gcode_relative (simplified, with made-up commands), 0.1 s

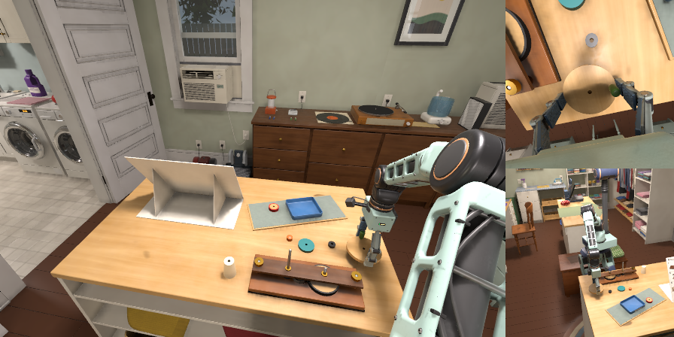R 527 -267 47, -1 2 -100, 98 -21 -1, 109. Base. Camera 10 130 684, 85 -4 -52, -4 -100 0

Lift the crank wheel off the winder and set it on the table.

G91 G1 X0.5 Y-1.0 Z-6.6 A0.0 B0.0 C0.0 S97.2
